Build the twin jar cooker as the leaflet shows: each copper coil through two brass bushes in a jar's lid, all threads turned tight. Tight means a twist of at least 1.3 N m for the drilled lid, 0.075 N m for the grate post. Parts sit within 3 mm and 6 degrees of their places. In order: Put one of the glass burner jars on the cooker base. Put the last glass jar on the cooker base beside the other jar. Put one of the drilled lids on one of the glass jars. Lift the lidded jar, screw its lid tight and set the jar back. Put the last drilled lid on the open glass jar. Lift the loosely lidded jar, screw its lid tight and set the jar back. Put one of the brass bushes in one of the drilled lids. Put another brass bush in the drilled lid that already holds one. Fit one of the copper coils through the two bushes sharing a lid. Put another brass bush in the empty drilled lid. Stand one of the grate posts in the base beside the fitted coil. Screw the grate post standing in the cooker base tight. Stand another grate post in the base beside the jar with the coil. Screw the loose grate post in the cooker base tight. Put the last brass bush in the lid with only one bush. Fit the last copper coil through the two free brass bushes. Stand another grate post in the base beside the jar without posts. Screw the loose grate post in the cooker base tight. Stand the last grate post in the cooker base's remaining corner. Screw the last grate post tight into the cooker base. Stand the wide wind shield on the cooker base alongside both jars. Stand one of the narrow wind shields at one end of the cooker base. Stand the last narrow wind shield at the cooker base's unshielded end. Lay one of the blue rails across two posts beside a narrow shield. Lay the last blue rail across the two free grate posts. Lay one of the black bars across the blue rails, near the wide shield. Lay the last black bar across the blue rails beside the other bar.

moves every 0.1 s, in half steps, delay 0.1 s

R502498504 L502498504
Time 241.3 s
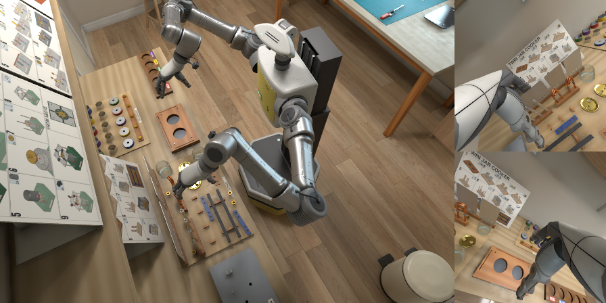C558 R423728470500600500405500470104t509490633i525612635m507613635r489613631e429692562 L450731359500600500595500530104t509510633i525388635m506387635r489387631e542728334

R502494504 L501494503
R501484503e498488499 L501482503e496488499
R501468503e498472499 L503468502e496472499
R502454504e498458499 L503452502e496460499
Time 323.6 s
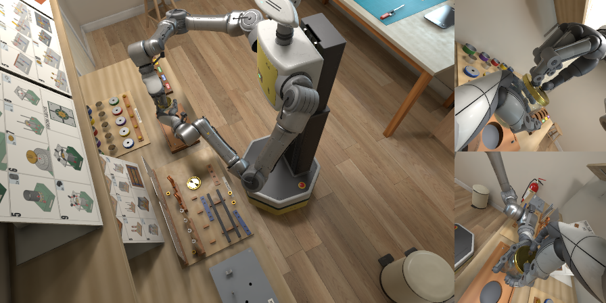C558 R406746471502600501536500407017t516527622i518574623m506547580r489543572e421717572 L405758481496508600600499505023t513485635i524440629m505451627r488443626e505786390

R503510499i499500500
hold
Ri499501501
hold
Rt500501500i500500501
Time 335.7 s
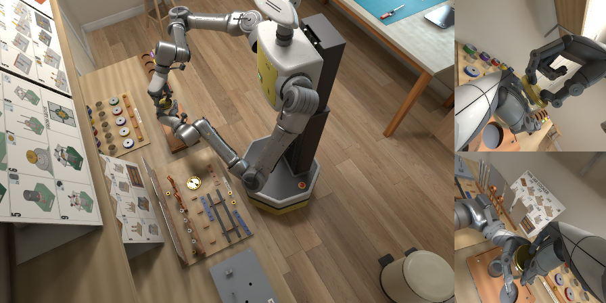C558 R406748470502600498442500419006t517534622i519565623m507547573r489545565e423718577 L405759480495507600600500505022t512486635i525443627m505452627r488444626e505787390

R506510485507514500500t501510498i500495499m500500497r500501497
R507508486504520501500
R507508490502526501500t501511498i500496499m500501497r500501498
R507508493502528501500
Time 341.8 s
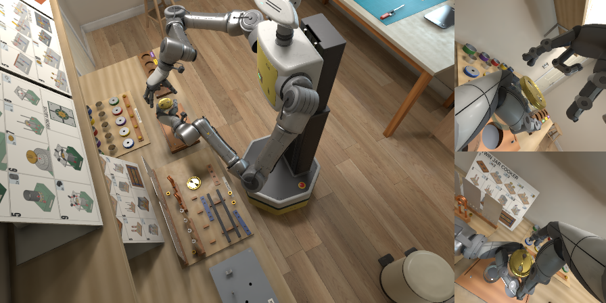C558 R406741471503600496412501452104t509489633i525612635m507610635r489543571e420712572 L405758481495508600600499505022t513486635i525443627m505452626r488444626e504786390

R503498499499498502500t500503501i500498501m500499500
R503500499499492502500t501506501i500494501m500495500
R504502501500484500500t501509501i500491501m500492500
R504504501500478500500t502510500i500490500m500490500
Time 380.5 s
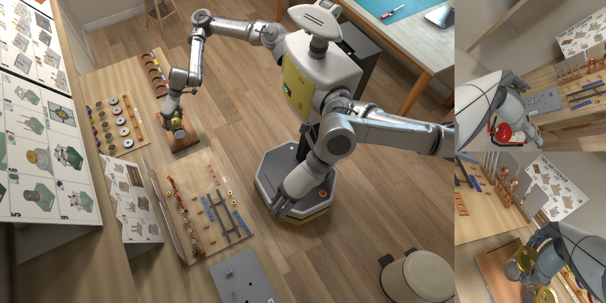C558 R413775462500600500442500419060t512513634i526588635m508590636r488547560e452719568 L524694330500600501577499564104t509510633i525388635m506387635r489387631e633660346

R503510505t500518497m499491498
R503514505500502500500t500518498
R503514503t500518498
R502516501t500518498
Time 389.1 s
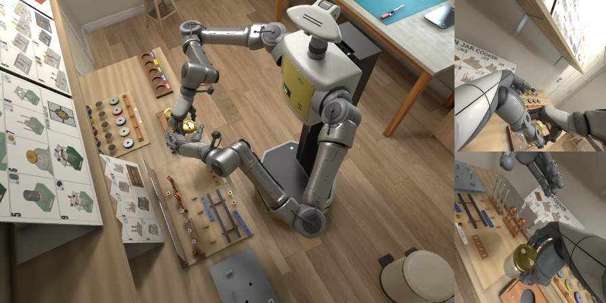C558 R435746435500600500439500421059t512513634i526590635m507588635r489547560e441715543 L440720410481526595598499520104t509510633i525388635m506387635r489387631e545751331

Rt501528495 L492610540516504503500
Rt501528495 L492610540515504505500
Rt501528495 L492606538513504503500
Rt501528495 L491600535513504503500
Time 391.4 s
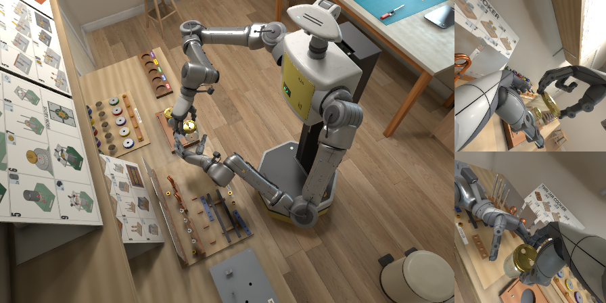C558 R435746435500600500439500421059t512513634i526590635m507588635r489547560e441715543 L437757429486509599599500514104t509510633i525388635m506387635r489387631e548777350

Rt501528495 L492504567
Rt501528495 L492504564
Rt501528495 L494502556
Rt501528495 L496502544
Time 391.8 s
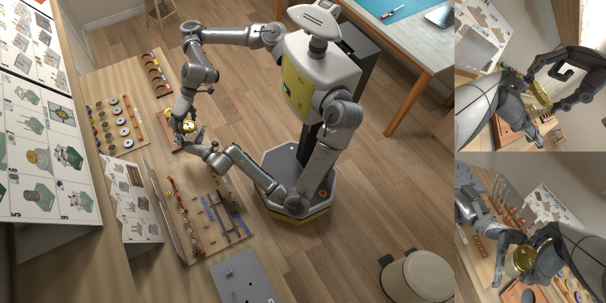C558 R435746435500600500439500421059t512513634i526590635m507588635r489547560e441715543 L435758442486509599599500514104t509510633i525388635m506387635r489387631e544784362

Rt501528495 L501500527
Rt501528495
Rt501528495
Rt501528495
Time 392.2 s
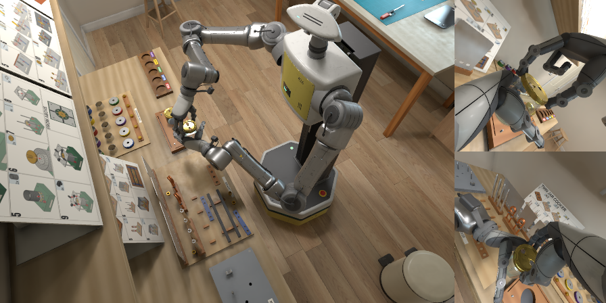C558 R435746435500600500439500421059t512513634i526590635m507588635r489547560e441715543 L434758445486509599599500514104t509510633i525388635m506387635r489387631e543786365

Rt501528495
Rt501528495
Rt501528495 Lt500497501i500503501m500503500r500504500
Rt501528495 Lt501495501i500505501m500505500r500506500
Rt501528495 Lt500499500i500504500m500505500r500506500
Rt501528495 Lt500502499i500503499m500505500r500506500
Rt501528495 Li500503499m500505500r500506500
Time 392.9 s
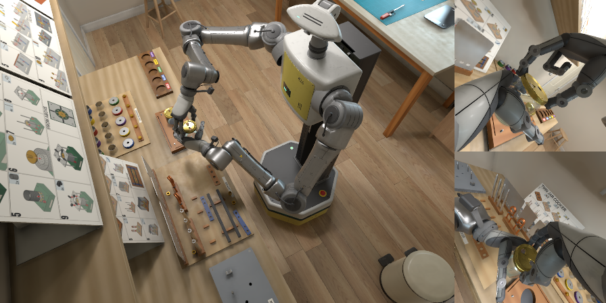C558 R435746435500600500439500421059t512513634i526590635m507588635r489547560e441715543 L434758445486509599599500514098t509506634i525393636m506392635r489392631e543786365

Rt501528495 Lt500502500i500505500m500505500r500506500
Rt501528495 Li500506500m500505500r500506500
Rt501528495 Li500506500m500505500r500506500
Rt501528495 Li500506500m500505500r500506500
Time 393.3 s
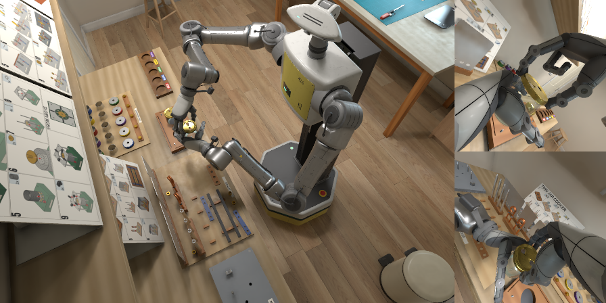C558 R435746435500600500439500421059t512513634i526590635m507588635r489547560e441715543 L434758445486509599599500514094t509510633i525400635m506399635r489401631e543786365

Rt501528495 Li500506500m500505500r500506500
Rt501528495 Li500506500m500505500r500505500
Rt501528495 Li500506500m500505500r500505500
Rt501528495 Li500506500m500505500r500505500
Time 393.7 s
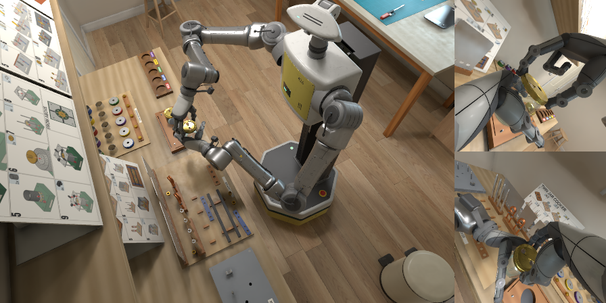C558 R435746435500600500439500421059t512513634i526590635m507588635r489547560e441715543 L434758445486509599599500514087t509510633i525408635m506406635r489409631e543786365

Rt501528495 Li500506500m500505500r500505500
Rt501528495 Li500505500m500505500r500505500
Rt501528495 Li500505500m500505500r500505500
Rt501528495 Li500505500m500505500r500505500
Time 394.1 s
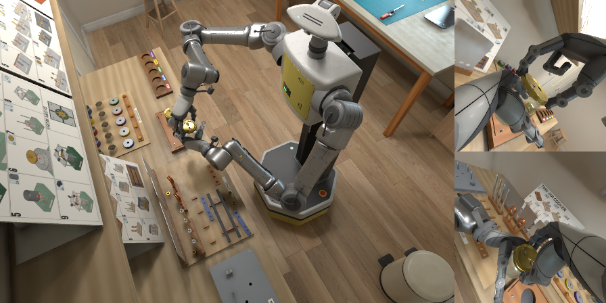C558 R435746435500600500439500421059t512513634i526590635m507588635r489547560e441715543 L434758445486509599599500514080t509510633i525415635m506412635r489415631e543786365

Rt501528495 Li500505500m500505500r500505500
Rt501528495m500489498 Li500504500m500505500r500505500
Rt501528495 Li500501500m500505500r500505500
Rt501528495 Li500498500m500505500r500505500
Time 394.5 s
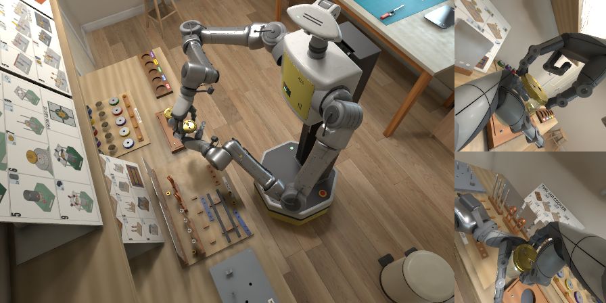C558 R435746435500600500439500421059t512513634i526590635m507588635r489547560e441715543 L434758445486509599599500514074t509510633i525420635m506419635r489422631e543786365

Rt501528495 Lm500505500r500504500
Rt501528495 Li500499500m500505500r500504500
Rt501528495 Lm500505500r500504500
Rt501528495 Lm501505500r500504500
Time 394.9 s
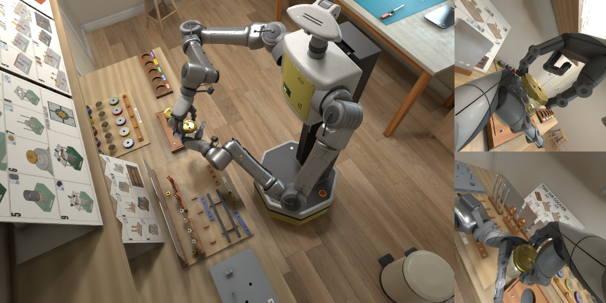C558 R435746435500600500439500421059t512513634i526590635m507588635r489547560e441715543 L434758445486509599599500514072t509510633i525418635m506425635r489427631e543786365

Rt501528495 Lm501505500r500504500
Rt501528495 Lm500505500r500504500
Rt501528495 Lm500505500r500504500
Rt501528495 Lm500505500r500504500
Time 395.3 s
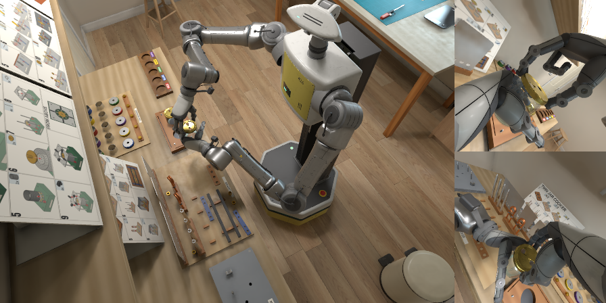C558 R435746435500600500439500421059t512513634i526590635m507588635r489547560e441715543 L434758445486509599599500514069t509510633i525418635m507432635r489432631e543786365

Rt501528495 Lm500505500r500499500
Rt501528495 Lm500505500
Rt501528495 Lm500505500
Rt501528495 Lm500503500
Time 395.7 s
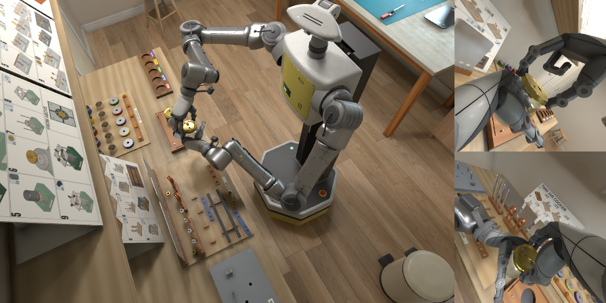C558 R435746435500600500439500421059t512513634i526590635m507588635r489547560e441715543 L434758445486509599599500514066t509510633i525418635m507438636r489432631e543786365

Rt501528495 Lt500483503i500507499m500503498r500501500
Rt501528495 Lt501468504i499514497m499506496r500503499
Rt501528495 Lt501459502i499519496m499509495r500505499
Rt501528495 Lt498471499i499515496m499510495r500505498
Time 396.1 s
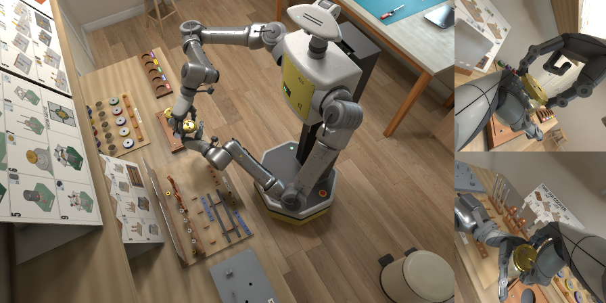C558 R435746436500600500438500421059t513514634i526590635m507588635r489547560e441715543 L434758445486509599599500514041t511492636i524427633m506442633r489434631e543786365

Rt501527495 Lt497478499i499511498r500505499
Rt501528495 Lt495482498i499509498m500507497
Rt501528495 Lt494483499m500506498
Rt501528495 Lt493483499m500505499
Rt501527495 Lt504476499i501510499m499513492r500513494
R503498500500498500500t501528495 Lt506464493i500512497
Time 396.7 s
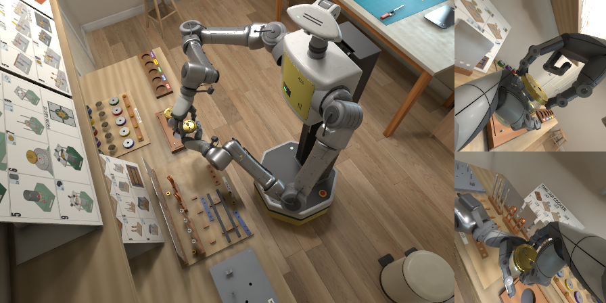C558 R435746436500600500438500421059t512514634i526590635m507588635r489547560e441715543 L434758445485509599599500515031t513485636i524431632m506444632r489436630e543786365

Rt501528495 Lm499511492
Rt501528495 Li499512496m498509495
Rt500527495 Lt505472495
Rt500528495
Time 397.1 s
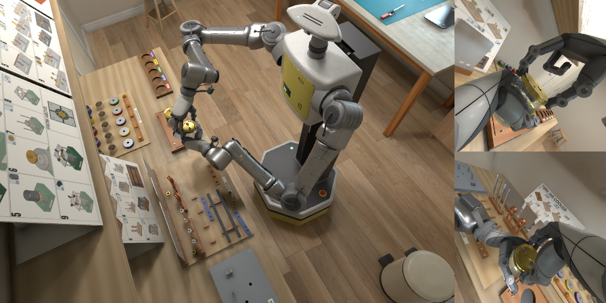C558 R435746435500600500439500421059t512514634i526590635m507588635r489547560e441715543 L434758445486509599599500515020t514477634i525433631m504448628r488441627e543786365

Rt500528495 Lt504473495m502509496r500508497
Rt500528495 Lt504472495i499510497
Rt500528495
Rt500528495
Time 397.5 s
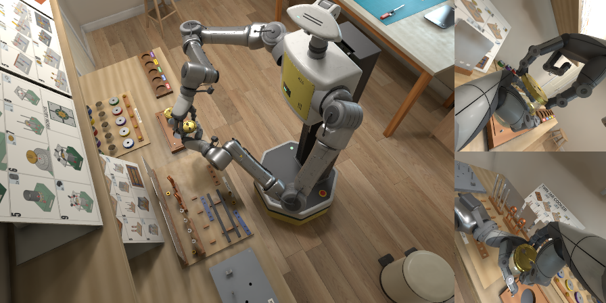C558 R435746436500600500439500421059t512514634i526590635m507588635r489547560e441715543 L434758445485509599599500515021t514478634i525434631m503448628r488442627e543786365

Rt500528495
Rt500528495
Rt500528495 Li499508498
Rt500514498i499493499m500494499
Rt500499500i500499500m500499500
Ri500501500m500501500
hold
Rt500501500i500501500m500501500
Rt500499500i500501500m500501500
Rt499496500i500505500m500505500
Rt499491500i500508500m500508500r500498505
Rt499494500i500506500
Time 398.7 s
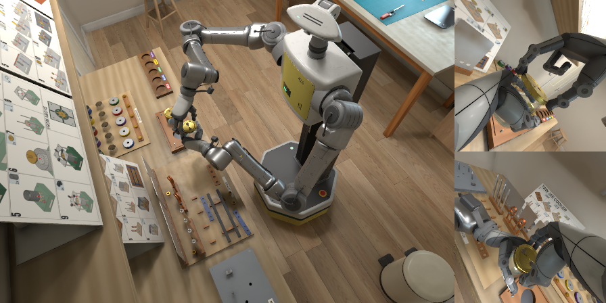C558 R435746435500600500439500421073t511507634i526597635m507595636r489546562e441715543 L434758445486509599599500514020t514478634i525435630m503448629r488442627e543786365

Ri500502500r500499506
Ri500499500r500499506
Rr500499505
R503492500t500501500r500499503
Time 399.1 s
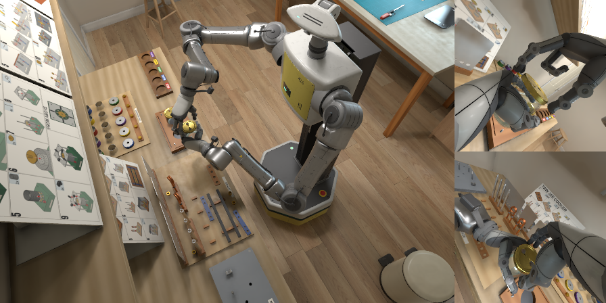C558 R435746435500600500439500421078t511504634i526598635m507598636r489544570e441715543 L434758445486509599599500514020t514478634i525435630m503448629r488442627e543786365

R503480500
R503472500
R503472500r500500501
R503480500
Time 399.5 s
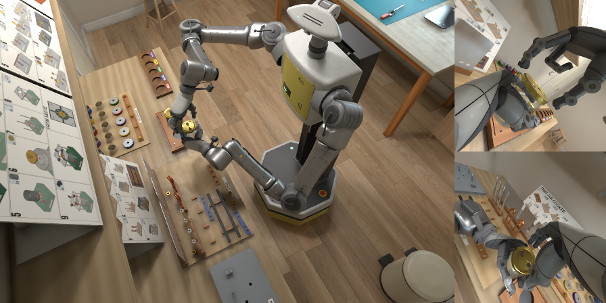C558 R435742435500600500439500421078t511504634i526598635m507598636r489544571e441712542 L434758445486509599599500514020t514478634i525435630m503448629r488442627e543786365

hold
hold
R503498500
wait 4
R504496498
hold
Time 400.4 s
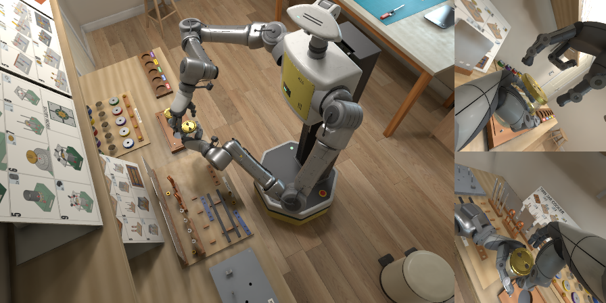C558 R435741435500600500439500421078t511504634i526598635m507598636r489544572e441711542 L434758445486509599599500514020t514478634i525435630m503448629r488442627e543786365

R503498500
hold
hold
Rt500498500i499502501m499494499
Rt499494501i496507501m498475490
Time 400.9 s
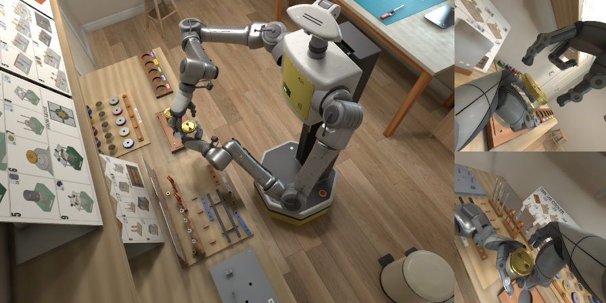C558 R435741435500600500439500421078t511504634i526599636m507596635r489544572e441711542 L434758445486509599599500514020t514478634i525435630m503448629r488442627e543786365

Rt498489500i493511500m499455467
Rt498489499i493510498m501460452
Rt499493498i495506498
hold
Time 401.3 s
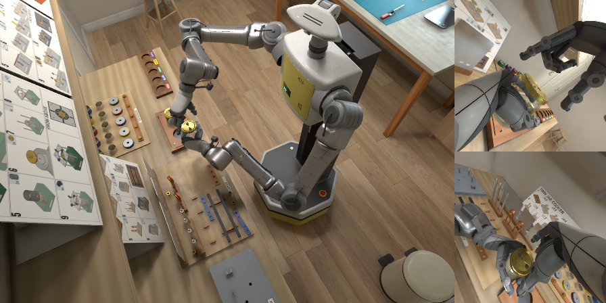C558 R435741435500600500439500421072t509491633i517611634m506548588r489544572e441711542 L434758445486509599599500514020t514478634i525435630m503448629r488442627e543786365

Rm500499493
Rm500500495
hold
hold
